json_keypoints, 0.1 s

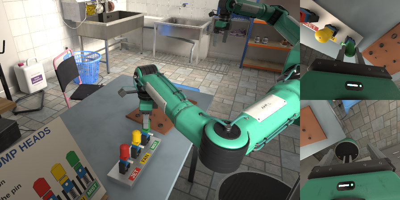R 549 -171 317, 0 0 -100, 0 -100 0, 110. L 497 519 128, 0 -1 -100, 64 -77 1, 30. Camera 30 1045 642, 56 -66 -50, -75 -66 3
{"right": {"points": [549.5, -170.4, 437.0, 549.2, -105.5, 316.9, 549.1, -235.5, 317.1]}, "left": {"points": [496.4, 520.3, 248.1, 513.0, 499.3, 128.4, 481.0, 537.8, 127.7]}}

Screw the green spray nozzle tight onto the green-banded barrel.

{"right": {"points": [548.9, -170.7, 437.2, 548.8, -105.7, 317.2, 548.7, -235.7, 317.3]}, "left": {"points": [496.2, 519.2, 247.6, 501.8, 496.6, 127.8, 491.1, 540.5, 127.5]}}
